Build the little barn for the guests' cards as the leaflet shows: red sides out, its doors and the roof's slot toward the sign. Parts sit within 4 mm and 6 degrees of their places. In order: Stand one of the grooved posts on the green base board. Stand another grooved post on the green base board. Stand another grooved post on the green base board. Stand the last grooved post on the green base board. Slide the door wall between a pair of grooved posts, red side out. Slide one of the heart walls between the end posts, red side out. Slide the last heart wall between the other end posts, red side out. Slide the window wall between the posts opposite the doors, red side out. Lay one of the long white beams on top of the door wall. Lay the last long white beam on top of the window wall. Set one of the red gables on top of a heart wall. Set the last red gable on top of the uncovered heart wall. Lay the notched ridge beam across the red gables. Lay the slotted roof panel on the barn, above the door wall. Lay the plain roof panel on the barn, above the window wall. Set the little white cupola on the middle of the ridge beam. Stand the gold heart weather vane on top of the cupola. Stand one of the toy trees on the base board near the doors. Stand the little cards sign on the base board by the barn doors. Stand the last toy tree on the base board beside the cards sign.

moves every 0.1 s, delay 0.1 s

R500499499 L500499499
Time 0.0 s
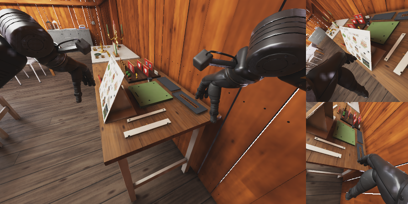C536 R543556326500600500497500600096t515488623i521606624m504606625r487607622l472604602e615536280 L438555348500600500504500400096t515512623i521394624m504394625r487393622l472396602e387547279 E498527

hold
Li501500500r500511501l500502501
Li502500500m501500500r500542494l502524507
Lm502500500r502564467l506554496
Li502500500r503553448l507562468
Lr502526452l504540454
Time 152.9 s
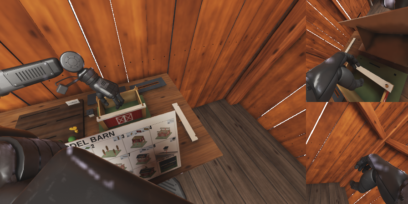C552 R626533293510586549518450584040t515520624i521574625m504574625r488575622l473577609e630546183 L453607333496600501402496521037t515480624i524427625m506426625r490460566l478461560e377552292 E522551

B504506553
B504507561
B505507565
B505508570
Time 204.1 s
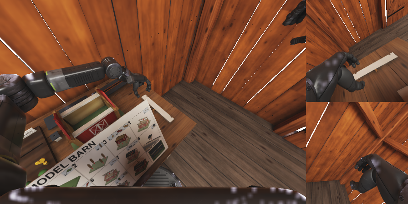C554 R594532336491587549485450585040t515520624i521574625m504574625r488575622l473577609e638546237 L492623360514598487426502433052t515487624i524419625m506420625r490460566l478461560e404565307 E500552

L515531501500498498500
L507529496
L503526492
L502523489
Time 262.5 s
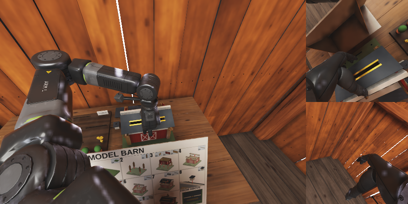C543 R656571241522596519580471552096t515488623i524606624m506606625r490540566l479539559e605543144 L491606339487578561486437577096t515510623i525395624m503395626r490460566l478461560e423541340 E535542

R506509495 L500466507491483497500t500502500e492490495
R501503499499502500500e502503501 L498468513488478495500e490493493
R499499501 L497470517487475494500e489496493
L497471517487473493500e486498492
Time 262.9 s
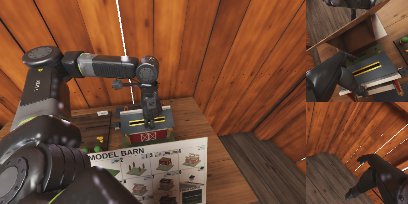C543 R658576239521596516584474548096t515488623i524606624m506606625r490540566l479539559e606544144 L491593341478586546464449578096t515512623i524396625m506394626r490460566l478461560e419539337 E535542

L497470517488473492500
L497471516489473491500
L496471516490473489500
L496472516491473488500
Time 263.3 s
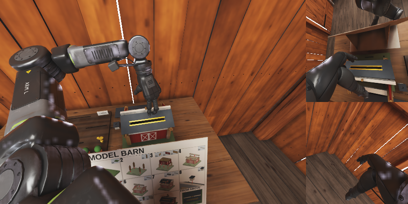C543 R658575239521596516584474548096t515488623i524606624m506606625r490540566l479539559e606544144 L490583346475594525436465568096t515512623i524396625m506394626r490460566l478461560e415538335 E535542

L495472516492473488500
L495472516493473487500
L495472515494473486500
L495471514496474486500
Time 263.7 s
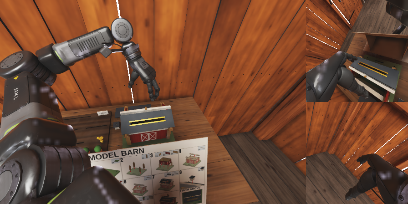C543 R658575239521596516584474548096t515488623i524606624m506606625r490540566l479539559e606544144 L489572351486599506410485541096t515512623i524396625m506394626r490460566l478461560e408541330 E535542

L495472514497474486500
L495472514498473485500
L495472513500473485500
L495472513501473485500
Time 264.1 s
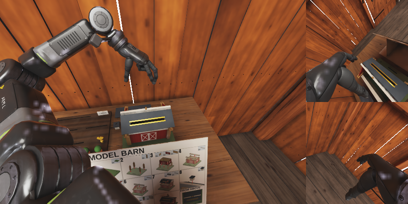C543 R658575239521596516584474548096t515488623i524606624m506606625r490540566l479539559e606544144 L487561356505600499400505506096t515512623i524396625m506394626r490460566l478461560e401545325 E535542

L495472512503473485500
L496473512504473486500
L496473511505474486500
L497473511506474487500
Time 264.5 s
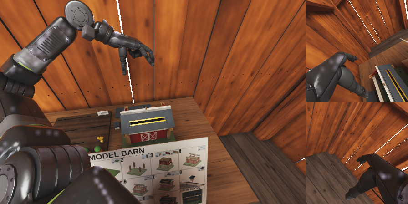C543 R658575239521596516584474548096t515488623i524606624m506606625r490540566l479539559e606544144 L486550361525597508408526470096t515512623i524396625m506394626r490460566l478461560e395549318 E535542

R501500501 L497474511507474488500
L498476510508476489500
L498482508506481491500
L499488506504487494500
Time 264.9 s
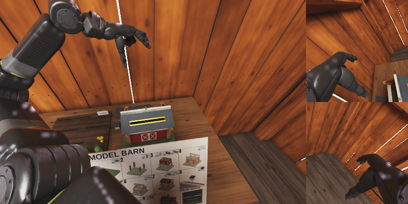C543 R658575239521596516584474548096t515488623i524606624m506606625r490540566l479539559e606544144 L485539366534590528429544445096t515512623i524396625m506394626r490460566l478461560e392551315 E535542

L500493504
L501497502501498500500
hold
hold
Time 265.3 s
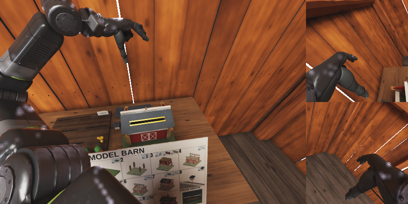C543 R658575239521596516584474548096t515488623i524606624m506606625r490540566l479539559e606544144 L484535367535587535439550439096t515512623i524396625m506394626r490460566l478461560e392551315 E535542

L501501501500500500500
hold
hold
hold
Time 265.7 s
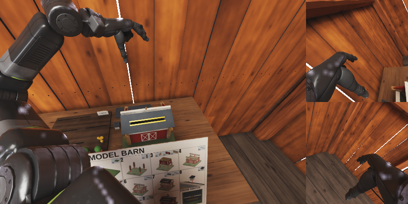C543 R658575239521596516584474548096t515488623i524606624m506606625r490540566l479539559e606544144 L484536367535586536439550439096t515512623i524396625m506394626r490460566l478461560e392551315 E535542

hold
R502500502 L501501502
hold
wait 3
B500500503
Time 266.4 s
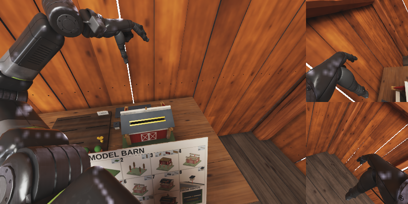C543 R659575239521596516584474548096t515488623i524606624m506606625r490540566l479539559e607544144 L484536368535587536439550439096t515512623i524396625m506394626r490460566l478461560e392551315 E535542

B500500508
B500501515
B499501521
R500500502 B499502526
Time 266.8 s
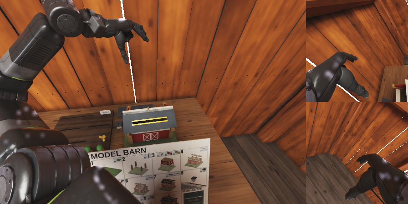C543 R659575239521596516584474548096t515488623i524606624m506606625r490540566l479539559e606544144 L484536368535587536439550439096t515512623i524396625m506394626r490460566l478461560e392551315 E535542

B499502532
B499502537
B499502543
B499502548
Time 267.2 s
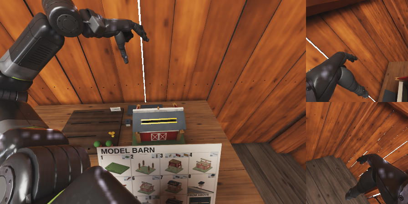C543 R659575240521596516584474548096t515488623i524606624m506606625r490540566l479539559e607544144 L484536368535587536439550439096t515512623i524396625m506394626r490460566l478461560e392551315 E535542

B499502553
B499503558
B499503561
B498503566
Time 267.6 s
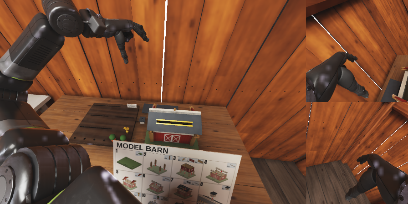C543 R658575240521596516584474548096t515488623i524606624m506606625r490540566l479539559e605544142 L484536368535587536439550439096t515512623i524396625m506394626r490460566l478461560e394551317 E535542

B498504570
B498504572
B498504576
B498503578
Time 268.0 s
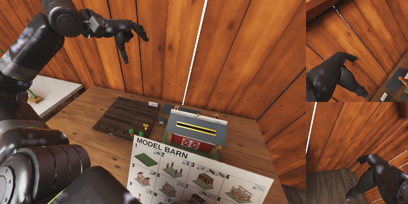C543 R659575240521596516584474548096t515488623i524606624m506606625r490540566l479539559e607544144 L484536367535587536439550439096t515512623i524396625m506394626r490460566l478461560e392552315 E535542

B498504580
B498504581
B498504585
B498504586
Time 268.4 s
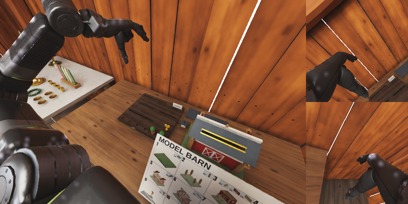C543 R659575240521596516584474548096t515488623i524606624m506606625r490540566l479539559e607544144 L484536367535587536439550439096t515512623i524396625m506394626r490460566l478461560e392551315 E535542

B498504584
B498504585
B498504586
B498504585
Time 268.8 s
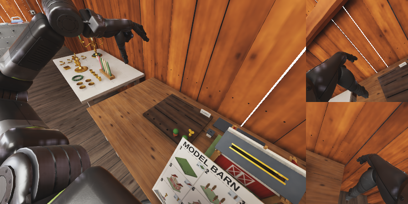C543 R659575240521596516584474548096t515488623i524606624m506606625r490540566l479539559e607544144 L484536368535586536439550439096t515512623i524396625m506394626r490460566l478461560e392552315 E535542

B498504582
B498504582
B498504580
B498504578
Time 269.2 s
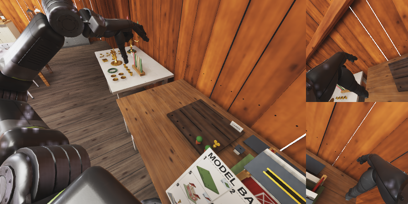C543 R659575240521596516584474548096t515488623i524606624m506606625r490540566l479539559e604544141 L484536367535586536439550439096t515512623i524396625m506394626r490460566l478461560e395552318 E535542

B498504575
B498504571
B499503569
B499503564
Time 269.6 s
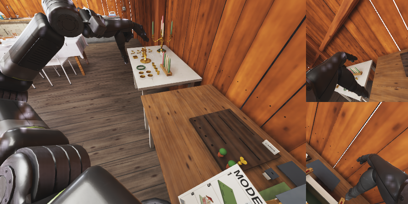C543 R659575240521596516584474548096t515488623i524606624m506606625r490540566l479539559e607544144 L484536367535586536439550439096t515512623i524396625m506394626r490460566l478461560e392552315 E535542

B499503560
B498503556
B498503551
B499502546
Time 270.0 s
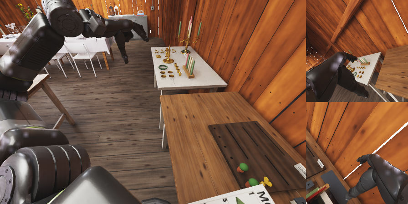C543 R658575240521596516584474548096t515488623i524606624m506606625r490540566l479539559e605544142 L484536367535587536439550439096t515512623i524396625m506394626r490460566l478461560e394552317 E535542

B500502540
B499502535
B499502529
B499501524
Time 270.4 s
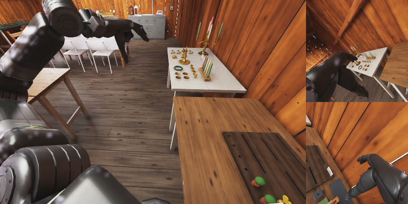C543 R659575240521596516584474548096t515488623i524606624m506606625r490540566l479539559e606544143 L485536368535587536439550439096t515512623i524396625m506394626r490460566l478461560e393551316 E535542

B500501518
B500500512
B500500506
hold
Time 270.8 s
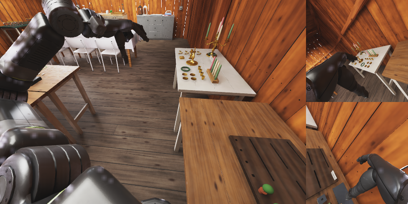C543 R659575240521596516584474548096t515488623i524606624m506606625r490540566l479539559e607544144 L484536367535586536439550439096t515512623i524396625m506394626r490460566l478461560e392552315 E535542

hold
hold
R501501500 Li500501500
R504505496500503501500 Lt500495501i500505500m500505499
R508512491499506502500 Li500504500
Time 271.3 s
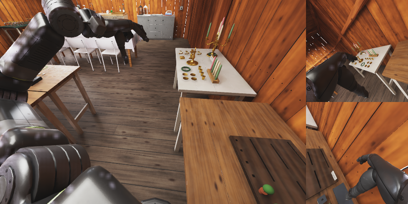C543 R659575240521596516584474548096t515488623i524606624m506606625r490540566l479539559e607544144 L484536367535586536439550439096t515512623i524397625m506394626r490460566l478461560e392551315 E535542

R514523484498511505500 Lt500495501i500501499m500504500
R519533479498515506500 Lt500495501i500495498r500500499
R523540475498519508500 Lt500489502i500497499m500504501r500500498l500500499
R525543472499520508500 Lt500499500i501496498m500502500r500500499l501500500
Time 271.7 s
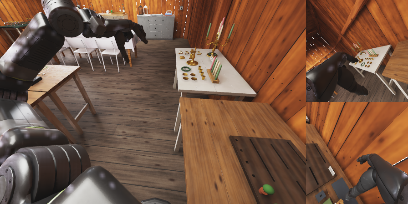C543 R663584233517598512591479536096t515488623i524606624m506606625r490540566l479539559e606543144 L484536367535586536439550439090t515507624i523405627m506399625r490460566l478461560e392551315 E535542

R526544471499520508500 Lt500495501i501495499m500503500
R525546471499520508500 Lt500490501i500499500m500506500r500499498l500500498
R522547475499518508500 Lt500504499i500496498m501499500r500500501l500500501
R519549480500515506500 Li500496498l500500501
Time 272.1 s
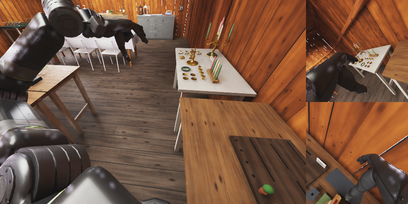C543 R674604220507599507599492507096t515488623i524606624m506606625r490540566l479539559e609544147 L484536368535586536439550439078t515497626i523403627m506404626r490459564l479461558e392551315 E535542

R514551486500511504500
R509554491500507503500 Lm500499500
R506556494500505502500 Lt500501500
R505555496500504501500
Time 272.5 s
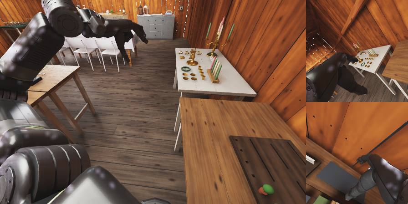C543 R678622215503600507600498494096t515488623i524606624m506606625r490540566l479539559e612547150 L484536368535587536439550439088t515505624i523403627m507401626r490460566l479461560e392551315 E535542

R504551497500503501500
R503544498500502501500
R502531499
R501518500500501500500
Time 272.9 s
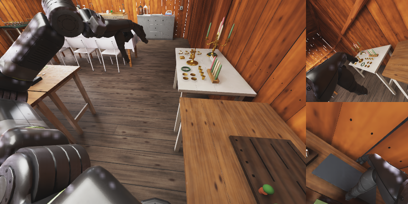C543 R680643213501600507599500489096t515488623i524606624m506606625r490540566l479539559e617553156 L484536367535587536439550439089t515506624i523403627m507401626r490460566l479461560e392552315 E535542

R500507500
hold
hold
hold
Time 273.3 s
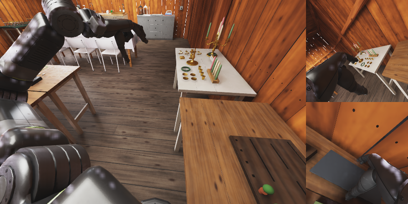C543 R680648213501600507599500489096t515488623i524606624m506606625r490540566l479539559e618555158 L484536368535587536439550439089t515506624i523403627m507401626r490460566l479461560e392551315 E535542

hold
R501502501
R502505501
R501510501
R501512500
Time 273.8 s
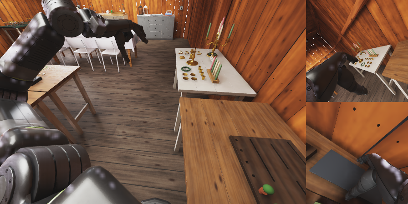C543 R680649213501600507599500488096t515488623i524606624m506606625r490540566l479539559e619556159 L484536367535587536439550439089t515506624i523403627m507401626r490460566l479461560e392551315 E535542

R500512501
R501508501
R500504501
hold
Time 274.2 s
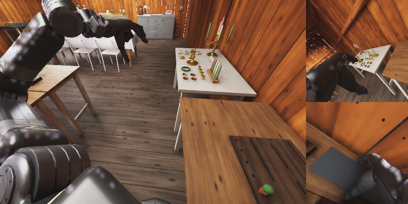C543 R681653213501600507599500488096t515488623i524606624m506606625r490540566l479539559e620558160 L484536367535587536439550439089t515506624i523403627m507401626r490460566l479461560e392551315 E535542

hold
hold
Rt501506501i497496501m498494500
Rt502506501i498491502m498491501
Rt503519504i500491503m497491501
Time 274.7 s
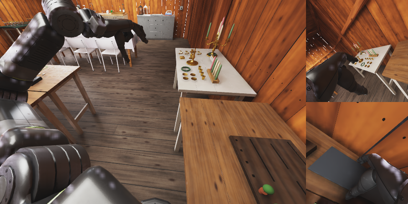C543 R680654213501600507599500488095t516492624i522602625m505601625r490540566l479539559e620558160 L484536368535587536439550439089t515506624i523403627m507401626r490460566l479461560e392551315 E535542

Rt502519503i503491502m497492500
Rt502520503i503491502m500491500
Rt498522502i503491502
Rt496523501i502491502
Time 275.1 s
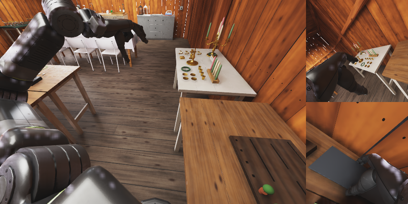C543 R680653213501600507599500488089t518496625i524600626m504600626r490540566l479539559e620558160 L484536368535587536439550439089t515506624i523403627m507401626r490460566l479461560e392551315 E535542

hold
Rt496523501
Ri500491502
hold
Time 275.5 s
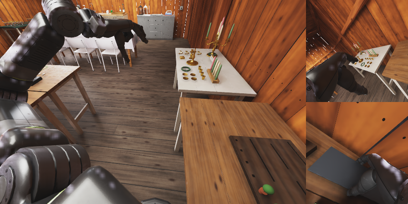C543 R680653213501600507599500488089t514497625i525601626m505601625r490540566l479539559e620558160 L484536367535587536439550439089t515506624i523403627m507401626r490460566l479461560e392551315 E535542

hold
R500496500
R500490500
R501480501
